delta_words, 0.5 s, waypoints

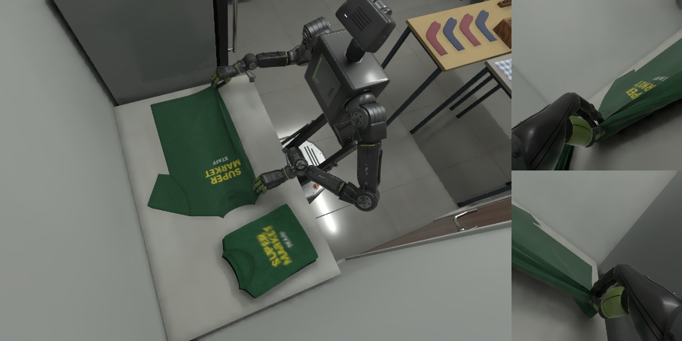R -108 1203 969, -50 84 -20, -79 -54 -30, 1, tips 16 41 123, 21 58 126, 5 57 127, -12 49 122, -27 50 109. L 107 1200 419, -51 84 -20, 78 54 30, 1, tips 16 -39 124, 23 -55 126, 2 -55 126, -13 -48 122, -28 -49 110. Base. Camera 1261, 8 92 38, 100 -8 0

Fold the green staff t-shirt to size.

R right 30 down 20 away 12 tipaway 0 close 1t504536480i499478490m500484492r500501500l500500500 L right 30 down 20 away 12 tipaway 0 close 1t504461478i496522489m502514493r500500500l500500500 B500501500
